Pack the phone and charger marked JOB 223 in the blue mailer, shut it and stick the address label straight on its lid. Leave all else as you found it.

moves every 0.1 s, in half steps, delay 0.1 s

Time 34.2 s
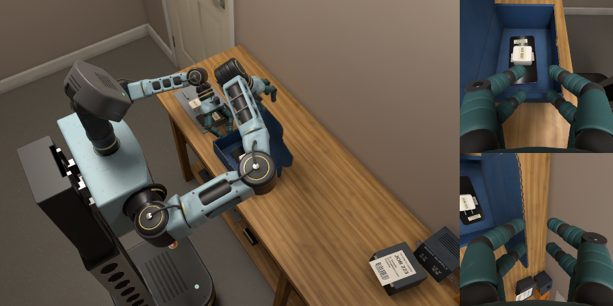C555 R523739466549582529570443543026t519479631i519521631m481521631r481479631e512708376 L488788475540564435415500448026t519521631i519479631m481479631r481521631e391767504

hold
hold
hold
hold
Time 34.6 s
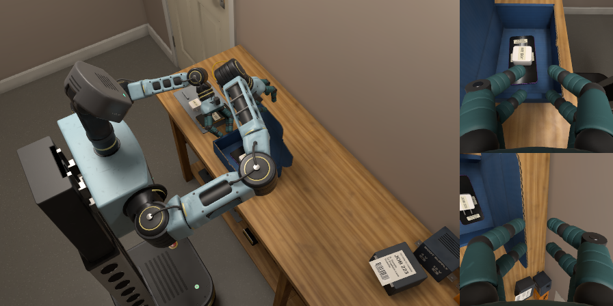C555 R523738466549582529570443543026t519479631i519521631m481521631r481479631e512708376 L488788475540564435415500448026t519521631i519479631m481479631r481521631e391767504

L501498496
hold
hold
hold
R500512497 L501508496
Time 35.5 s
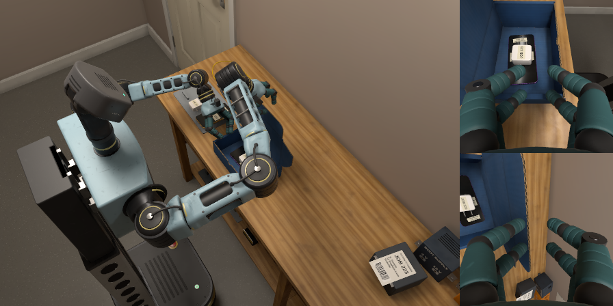C555 R524743465549582530570443543026t519479631i519521631m481521631r481479631e513711375 L488791474540564435415500448026t519521631i519479631m481479631r481521631e391768503

R500532497t500505500i500495500m500495500r500505500 L500510497
R498530499t500505500i500495500m500495500r500505500 L498512499
R498524499t500505500i500495500m500495500r500505500 L498514499
R500516500t500505500i500495500m500495500r500505500 L497514500
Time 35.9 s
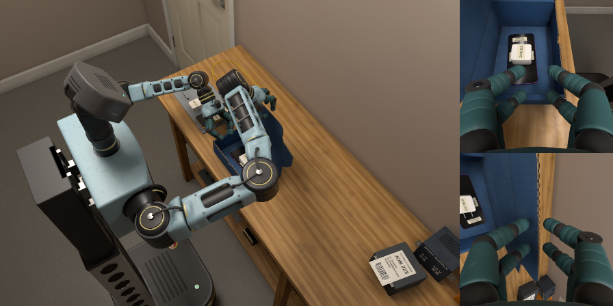C555 R524749465549582530570443543014t519485631i519515631m481515631r481485631e514713375 L489792474540564435415500448026t519521631i519479631m481479631r481521631e391768503

R500508500501500498500t500505500i500495500m500495500r500505500
Rt500505500i500495500m500495500r500505500
R497500500502500497500t500501500i500495500m500495500r500505500 Lm500499501r500501501
R496502499506500489500t500504499i500494498m500494498r500505498
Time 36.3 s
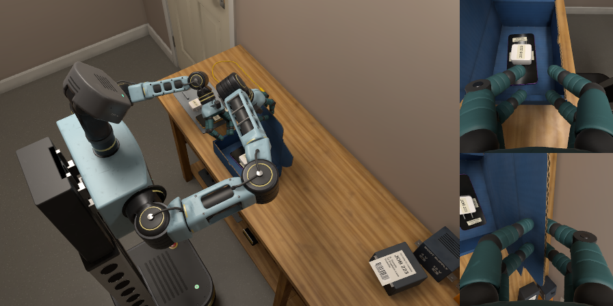C555 R524750465549582530570442543005t519490632i519511632m481511632r481489631e514714374 L489792474541564435415500447026t519521631i519479631m481479631r481521630e391768503

R496504499510500483500t500511495i500484492m500484492r500515492
R497508500515500476500t500517491i500475485m500475485r500525485
R497510500518500473500t500519489i500473483m500473483r500527483
R496512499516500472500r500525485 Lr500501502
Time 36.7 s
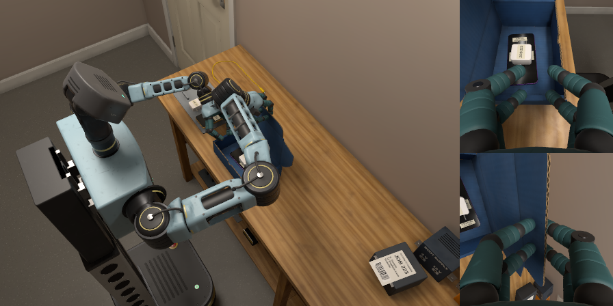C555 R523751465558573536563432538000t519492630i519508631m481508631r481492630e515714372 L489792474541564435415500447026t519521631i519479631m481479631r481520631e391768503

R496516499514500475500t500516491
R496522499513500480500
R494528498511500483500t500515492 Lr500502501
R491534496507500488500 Lr500503501
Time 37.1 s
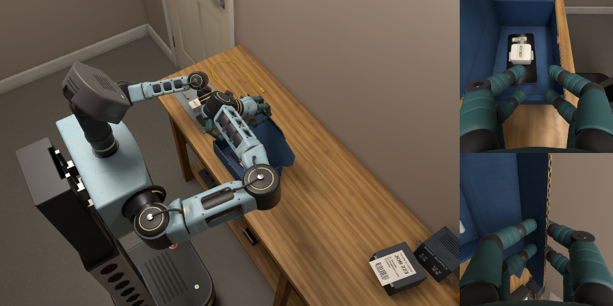C555 R523752464568560542552420531000t519494629i519508631m481508631r481494629e515716371 L488792474540564435415500448026t519521631i519479631m481478631r481520631e391768503

R489538494503500492500t500513494i500473483m500473483r500521488
R489542494502500497500
R489546494t500509496i500479488m500479488r500515492 Lr500504501
R488546493t500504498i500493497m500493497r500506497 Lm500501500
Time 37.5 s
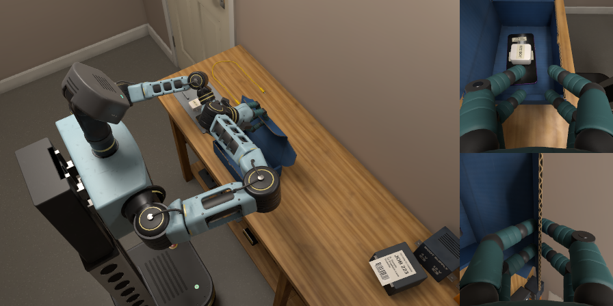C555 R521757463571555544547417529000t519495629i519508630m481508630r481495629e515718371 L488792474540564435415500448026t519521631i519479631m481478631r481520631e391768503

R486546492t500500499i500503501m500502501r500500499
R486546492t500499498i500505501m500505501r500499498 Lr500504501
R489546494t500498498i500506501m500506501r500498498
R492542497t500490500i500510500m500510500r500489500
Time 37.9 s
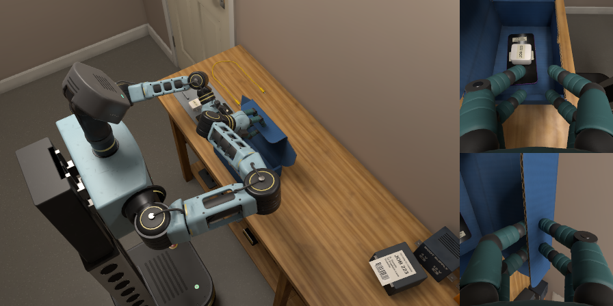C555 R518764461571555544547416528007t519491630i519514631m481514631r481491630e516722372 L489792474540564435415500448026t519521631i519479631m481479631r481520631e391768503

R494536498t500487501i500508500m500508500r500487501 Lr500504501
R492526497t500487501i500505499m500505499r500486501
R491512496t500494501i500502499r500494501
R488498493t500500501i500498499m500498499r500499501 Lr500504501
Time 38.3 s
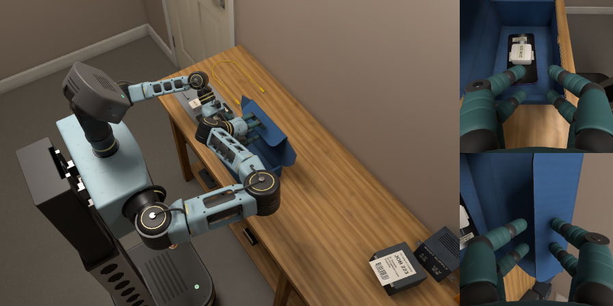C555 R516769460571555544547416528033t519478630i519526632m481527632r481478631e515724372 L489792474540564435415500448026t519521631i519479631m481479631r481521631e391768503

R486486492498500503500i500496499m500496499 Lm500499500
R488474493i500495499m500495499
R488464493496500505500i500495499m500494499r500501500 L496512502
R488450493495500506500i500495500m500494500 L495500504
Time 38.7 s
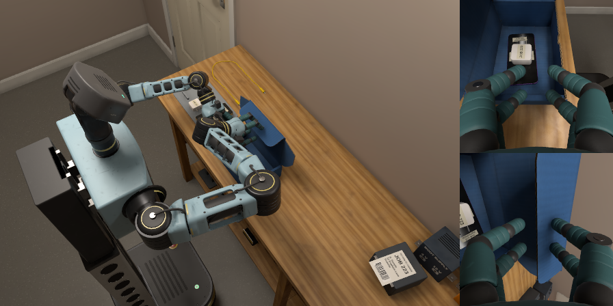C555 R514766459570556544548417529030t519479631i519524631m481525631r481479631e516721371 L489792474540564435415500448026t519521631i519479631m481479631r481521631e391768503

R488440493494502508500i500495500m500495500 L493488510r500504501
R482442481499502512500i500497500m500496500 L490476513502498501500
R478450463504502518500i500499500m500499500 L488468516500496500500r500503500
R488460440511502526500i500501501 L487468520502492501500r500499499
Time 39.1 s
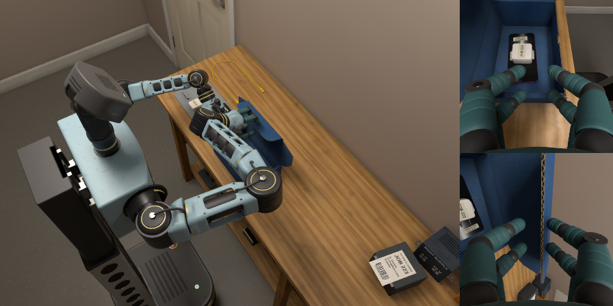C555 R511757457567561542553421530025t519479631i519520631m481520631r481479631e516717368 L488789476540565435415500447026t519521631i519479631m481479631r481524632e390767505

R506470426514502531500m500502501 L487472528502486501500r500497499e481492505
R528484423516504535500 L486480535502480501500
R545496424517504538500 L486484542502476501500
R553502427517504538500 L484486548502474501500
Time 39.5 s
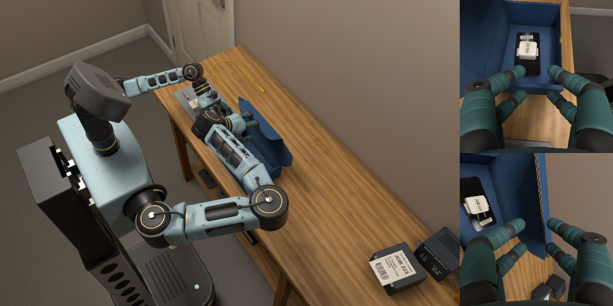C555 R512752446556568547566429524026t519479631i519521631m481521631r481479631e519717354 L486785481545565439419499441026t519521631i519479631m481479631r481522631e387765506

R557504428517504538500 L482488549502474501500
R559508432517504538500 L482488547503472502500
R562512434517504538500 L482488547503472502500
R566518437515502536500 L485488549503472502500
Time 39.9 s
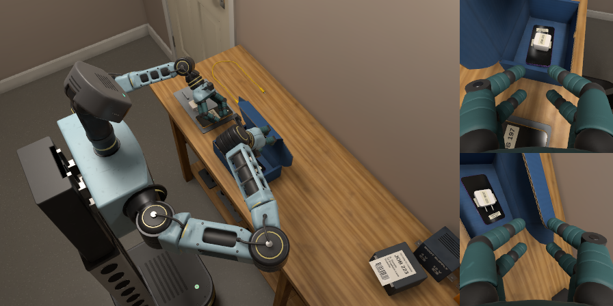C555 R522753433540575553582445515026t519479631i519521631m481521631r481479631e516722330 L483783490554566448431499428026t519521631i519479631m481479631r481522631e379762507

R569520442515502536500 L488488552502472501500
R574524446518504536500 L499482554502474501500
R576528450518504536500 L512476554500476503500
R577532451518504536500 L531472549502480501500
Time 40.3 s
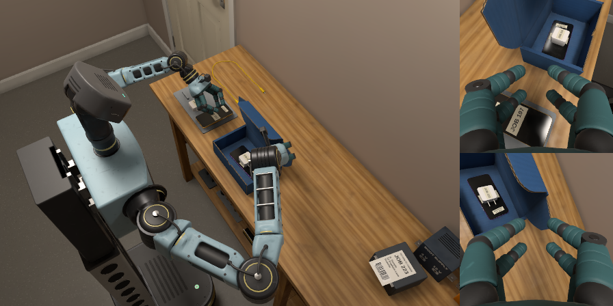C555 R535757422521576562594467509026t519479631i519521631m481521631r481479631e507725312 L482780501562568460446500416026t519521631i519479631m481479631r481522631e375758509

R575536457516504535500 L547470541502488501500
R565546477516504535500 L555472530502494501500
R552554497515504534500 L553474523
R534554518512502527500 L542480514
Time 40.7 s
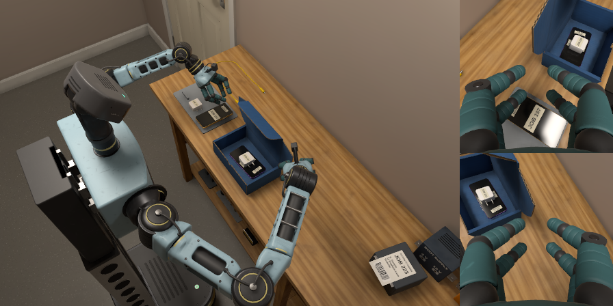C555 R548765416505572569599489504026t519479631i519521631m481521631r481479631e507729312 L491775509564569465452499412026t519521631i519479631m481479631r481522631e385758510

R516546525508502519500 L528484509
R504528518504502511500 L514490505
R498512509
L498498499
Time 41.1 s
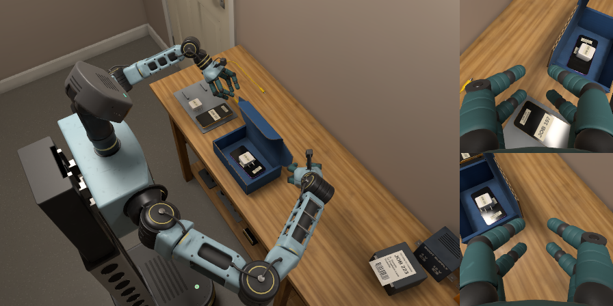C555 R552772419498569573600501503026t519479631i519521631m481521631r481479631e509732316 L496772511564569465452499412026t519521631i519479631m481479631r481522631e390758511

hold
hold
hold
hold
L497500500
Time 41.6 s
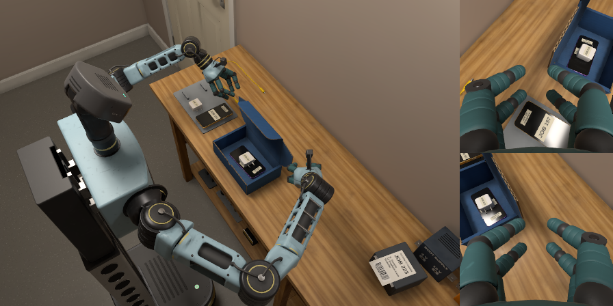C555 R552772420498569573600501502026t519479631i519521631m481521631r481479631e509732316 L496772511564569465452500412026t519521631i519479631m481479631r481522631e390758511

hold
R497498500
L497500500
hold
R498498499
hold
R493500502 L499500494
R486502512501500498500 L504500485501500498500
R480502520 L507502478
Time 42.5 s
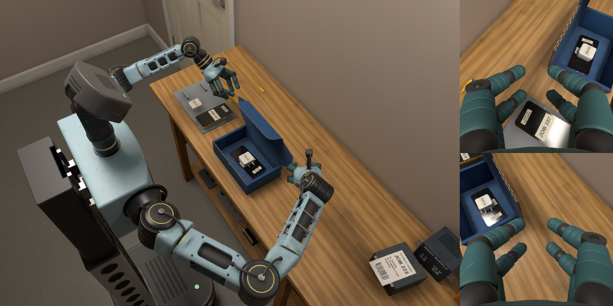C555 R551772420498569573600500502026t519479631i519521631m481521631r481479631e509732317 L496773510564569465452500412026t519521631i519479631m481479631r481522631e390758511

R476504525 L509502474
R477504527t500505500i500494500m500494500r500505500 L512504471t500494500i500505500m500505500r500495500
R475506529 L514506468
R478506529t500505500i500494500m500494500r500505500 L516506469t500494500i500505500m500505500
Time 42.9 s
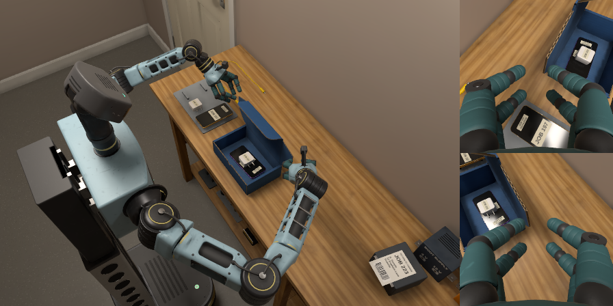C555 R548773425498568573600500502022t519481631i519519632m481519632r481481631e510733319 L498773506564568465452500412022t519519631i519480631m481480631r481520631e392759510

R481504525t500505500i500494500m500494500r500505500 L515504471t500494500i500505500m500505500r500495500
R485502519t500505500i500494500m500494500r500505500 L511502478t500494500i500505500m500505500r500495500
Rt500505500i500494500m500494500r500505500 L505502486t500494500i500505500m500505500r500495500
R495500504t500505500i500494500m500494500r500505500 Lt500494500i500505500m500505500r500495500
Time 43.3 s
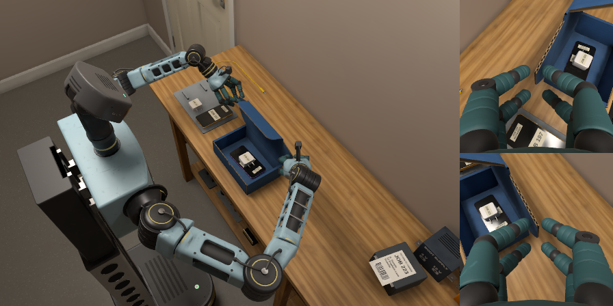C555 R545774429498568573600500502009t519487631i519512632m481512632r481486631e511733321 L501774501564569465452500412009t519512631i519486631m481486631r481514631e393760509

R496500499t500505500i500494500m500494500r500505500 Lt500494500i500505500m500505500r500495500
R494500498t500505500i500494500m500494500r500505500 L494498498498498499500t500500499i500505500m500505500r500495500
R491500496500504500500t500500499i500499499r500505500e498492493 L492498494498494499500t500501499i500500499m500505500r500495500
R485500494500512500500t500502499i500496498m500498499r500501499 L487500490500488500500i500500499m500505500r500495500e484508495
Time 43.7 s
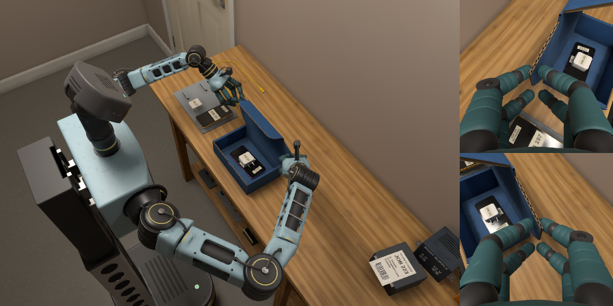C555 R544774430498568573600500502002t519491632i519509633m481507632r481491631e511733320 L501774501564568465453500412003t519508632i519489632m481491631r481510631e393760509

R480500493500518500500t500507496i500486493m500489494r500510495 L484500485500482500500t500496499i500506498m500503499r500497499
R475500493500522500500t500514494i500477488m500480488r500519489 L482500481500478500500t500489496i500516494m500512494r500488494
R470500493500526500500t500517491i500472483m500475484r500524485 L481498478500474500500t500484493i500525488m500520488r500480488
R466498495500530500500i500473484r500523486 L482500474500470500500t500483491i500527485m500523485r500477486
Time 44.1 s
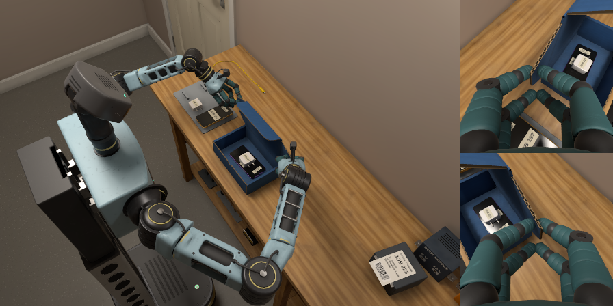C555 R542775429505568573600500493000t518492630i519508632m481504631r481493630e510731317 L499775499568568472462500408001t519507631i519490631m481494631r481507631e389761508

R461498498500532500500 L483500467500468500500
R459498504500532500500t500514493i500472484m500477486 L485498461500468500500t500485492
R457498510500532500500i500473484 L488498456500468500500t500487494
R456498515500532500500 L494500455500468500500m500522487
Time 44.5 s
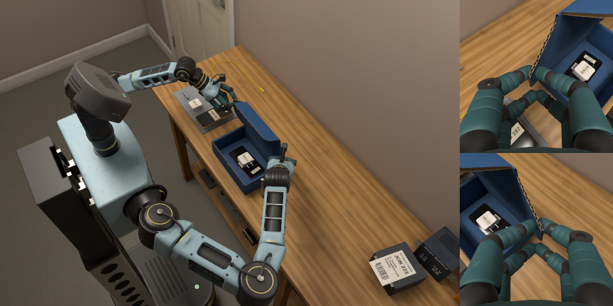C555 R535775428521568570596500471000t518495629i519508632m481504630r481493630e508731315 L495775493572568488483500401000t518504629i519491631m481495630r481506630e384762507

R457500520500532500500 L499500454500468500500i500527484
R461500525500532500500 L504502455500468500500
R465502529500530500500 L510502457500470500500
R471502531500526500500 L515502461500474500500
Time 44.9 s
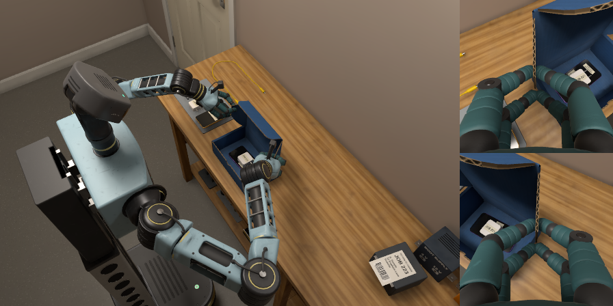C555 R529774430534568565589500454000t519494630i519507631m481504630r481493630e510733318 L495774487573568501501500400000t519505630i519492631m481495630r481505630e386766505

R476502535500522500500e522512557 L519502462500478500500t500486493i500525486
R479502534500518500500 L520502467500484500500
R484502531500512500500 L521502473500488500500
R488502519498502499500t499508496i500486493m500488493r500512494 L512502484502498501500t499492496i500513494m500512494r500488494
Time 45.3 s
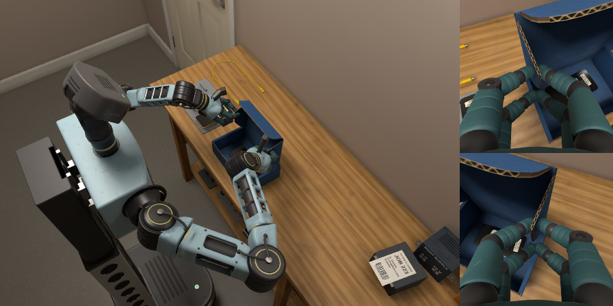C555 R525774436543568559580500441000t519493631i519507631m481504630r481493630e514735328 L498774480572568512517500401000t520506631i519492630m481495630r481505630e394771501

R492502504498488499500t500501499i500500501m500501500r500501500 L500502493502512501500t499499499i500500501m500499500r500499500
R497502490498474499500t499499499i500502500m500502500r500498500 L488502503500526500500t499501499i500498500m500498500r500502500
R504500475499464502500t499497499i500504500m500504500r500496500 L479500517499534502500t499503499i500496500m500496500r500504500e453478525
R512498464499460502500t499491500i500510500m500512500r500490500 L474500528499540502500t499510499i500490500m500490500r500510500e443470529
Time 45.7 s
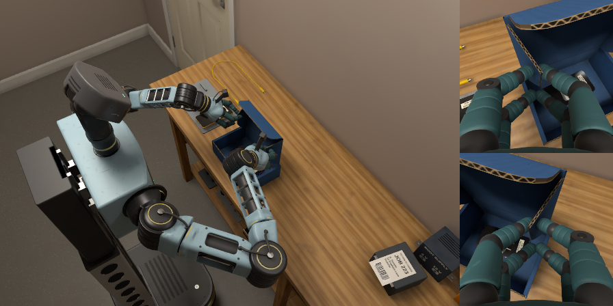C555 R524775436540568561584500446003t520490631i519510631m481506631r481492631e513735325 L498775479573568508511500401003t520508631i519489631m481493631r481507631e392769502

R518496456500458500500t499481500i500519499m500519500r500484500 L469498534500544500500t499521499i500480499m500483500r500517500
R522496451500456500500t500485500i500519498 L467496540500544500500t499517500i500479499m500484500r500516500
R525494451500456500500t500491500r500489500 L466494545501544498500t500510500i500483499
R531492453501456498500i500503500 L471492548501544498500i500497500m500494500r500506500
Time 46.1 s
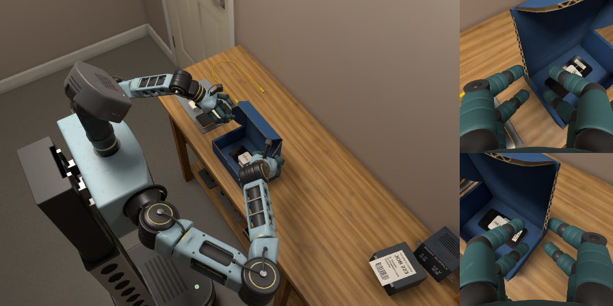C555 R526774430525568569594500467033t519476631i519524631m481520631r481480631e509731316 L493775485572568491487500401034t519524630i519474631m481480631r481520631e383764507

R536494459502456497500i500498501 L478494549501544498500t500499501i500504501
R540494470501456496500m500501500 L491494548503544500500i500507501
R545494487499454494500 L507494548506544499500
R543492500496458495500 L517492541507540500500
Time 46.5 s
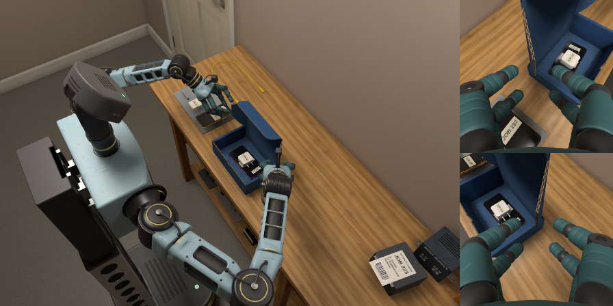C555 R532773422506568573600498493038t519473631i519528631m481525631r481474631e505729310 L489773493568568472461501408038t519526631i519471631m481475631r481525631e378757510

R538492506494466495500i500499500 L521494531508534503500
R530494507492474494500 L519494525509526504500
R527494508490478493500 L517494521511522506500
R528494509489478492500 L519492522512522507500
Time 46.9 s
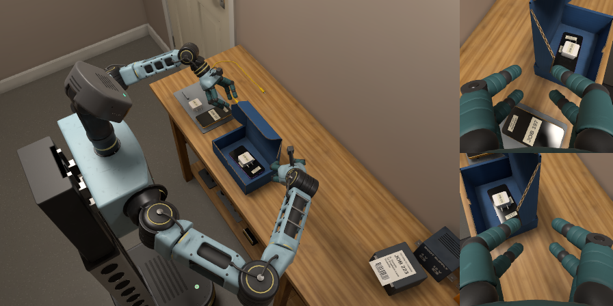C555 R541772423491571570598495518037t519473631i519526631m481525631r481474631e510730317 L493773500558571460440505420035t519526631i519474631m481474631r481526631e390756512

R532492511484474491500 L525492524516526509500
R534492515483472489500 L529494525517528511500
R532492517484470488500 L531494521517528511500
R525492519487472488500 L529492515517526508500
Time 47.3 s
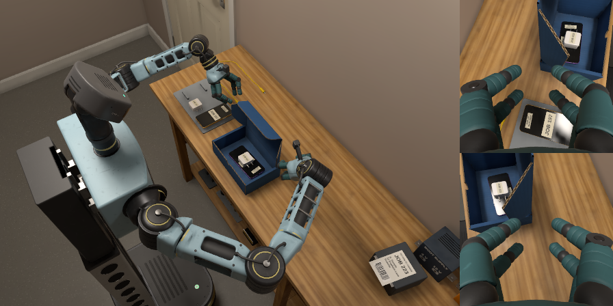C555 R547771425484578561593492535037t519473631i519526631m481525631r481474631e515729328 L498772505547578458427508432035t519526631i519474631m481474631r481526631e403753512

R520492520487476488500 L527492508516524505500
R511494518490482490500 L520492503514520505500
R504496511
hold
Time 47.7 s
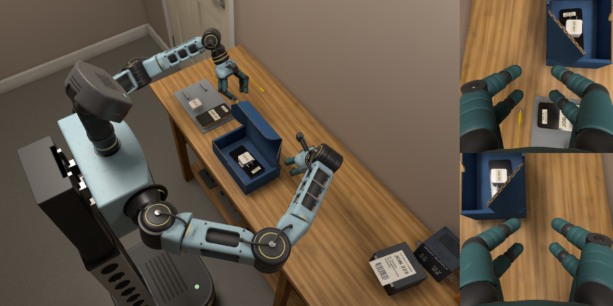C555 R550771429480583552587490549037t519473631i519526631m481525631r481474631e517728337 L503771506538583459417510445035t519526631i519474631m481474631r481526631e411749511

R498498499498500499500
hold
hold
R484504505498498499500 L498504486502502501500
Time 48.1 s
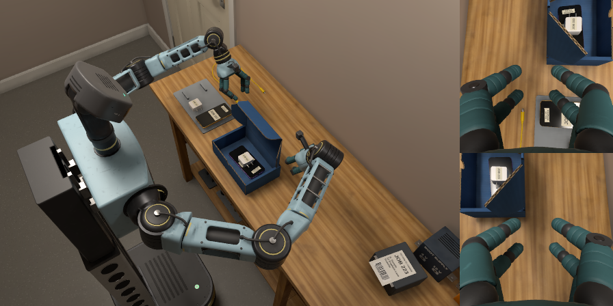C555 R550770429481583552586490549037t519473631i519526631m481525631r481474631e517728337 L503771506537583459417510445035t519526631i519474631m481474631r481526631e412749511

R470506513496496499500 L498506473503506502500
R462506517494492498500 L499506464505510504500
R461504518492490497500e504488518 L501504463506512505500
R465502519491488496500e505488526 L503500462506514505500
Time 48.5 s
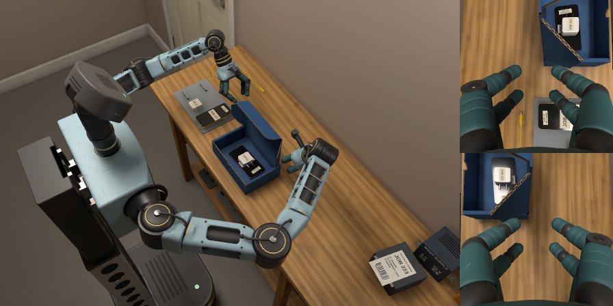C555 R547771431480585549585490552037t519473631i519526631m481525631r481474631e518728338 L503772503535585460415510448035t519526631i519474631m481474631r481526631e412749511

R470498520491486496500 L505498464506514505500
R471496521494484498500 L507498465505516504500
R475498523496484499500 L510498467503516502500
R476498525497484500500t500501500 L511498468502516501500t500501499
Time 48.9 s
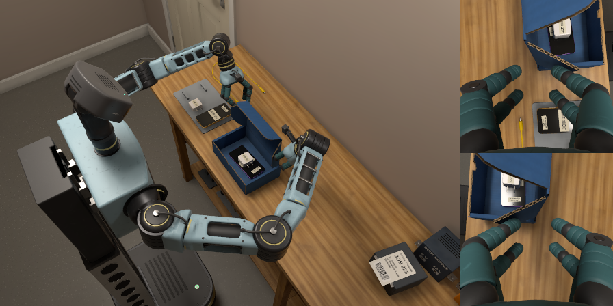C555 R541772434478588543580491559037t519474631i519526631m481525631r481474631e518726342 L504772496528587460411509456035t518526631i519474631m481474631r481526631e416749509

R479498527499484502500 L513500470500516503500
R480500523499486502500 L511500473500514503500
R483500519499488502500 L508500476499512502500
R487500510 L505500484
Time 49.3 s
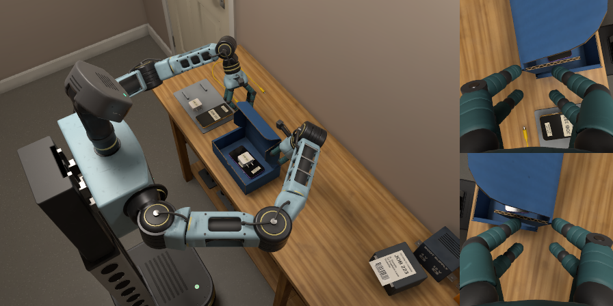C555 R537772439473588539573493568036t518474631i519526631m481525631r481474631e519726349 L506772491522588458406508467036t518526630i519474631m481474631r481526631e422747507

R492500504
L498500496500500500500t501500501
hold
Rt500500501
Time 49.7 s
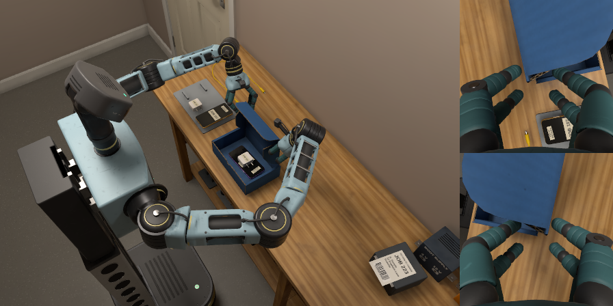C555 R536772440471588538572493570036t518474631i519526631m481525631r481474631e519726350 L507772489521588457405508469036t518527631i519474631m481474631r481526631e422747506

hold
hold
R488502493502498497500 L488502493502500497500
R477506487504496491500 L478506486505500494500t500499500
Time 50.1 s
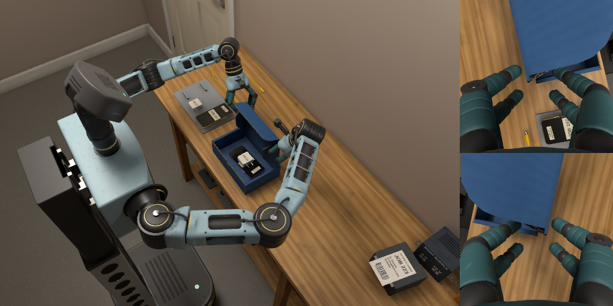C555 R536772440471588538571493570036t518474632i519526631m481525631r481474631e519726349 L507772489521588457405508469036t519527631i519474631m481474631r481526631e422748506

R468510483507496488500 L467510480508500489500
R465514481511498483500 L464512478511502483500e450530510
R461520478514498478500t501500499 L460520477515502476500
R458526476516498472500 L458526476516502472500
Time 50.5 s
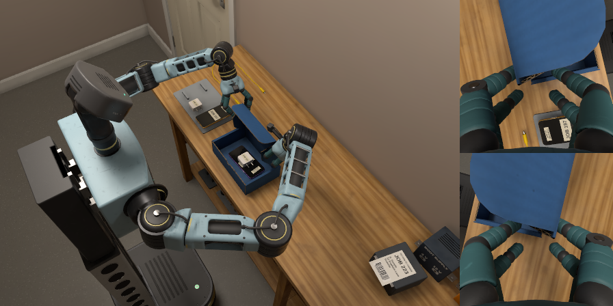C555 R532774438477588541569485571036t518474632i519526631m481525631r481474631e518727343 L502774487527588461406515470036t519526631i519474631m481474631r481526631e415751508

R463526477516498472500 L463526477518502473500
R469524481515498476500 L470524480515502476500
R475522486513498480500i500498500 L476522485513502480500
R480524487513498480500 L480524487513502480500
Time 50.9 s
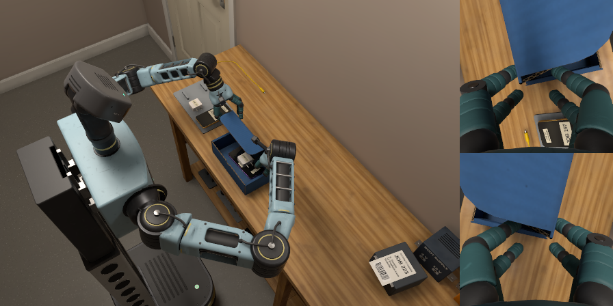C555 R525779434493586550564465569037t519474631i519527631m481525631r481474631e516729330 L496779483543586471410536474037t519526631i519473631m481474631r481526631e399756511

R478528486514496475500 L477528487515504476500
R475534483516496469500 L475534486521506473500i500502500
R478534483514494468500i500497499 L476534489521506473500i500503499
R481532485513492470500t499500500 L479532491521508476500
